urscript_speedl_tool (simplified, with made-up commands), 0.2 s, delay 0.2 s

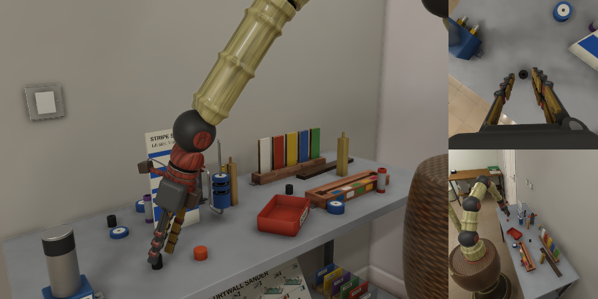R -155 395 696, -34 94 11, 29 -1 96, 42. Camera 442, -1 25 97, 100 4 0

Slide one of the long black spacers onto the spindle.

speedl(in_tool([0.001, 0.000, 0.014, 0.00, 0.00, 0.00]), a=5)
rq_move(222)
